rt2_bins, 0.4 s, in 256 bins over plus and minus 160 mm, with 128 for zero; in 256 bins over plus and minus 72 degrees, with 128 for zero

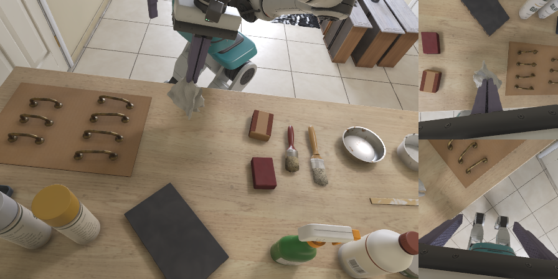R 366 70 250, 0 0 -100, 0 -100 0, 128. L 426 391 236, 20 -3 -98, 82 -54 19, 2. Camera 728 748 666, -41 -37 -83, -75 65 8

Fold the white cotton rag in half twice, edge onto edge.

0 128 128 128 128 128 128 0 68 85 134 131 140 115 249
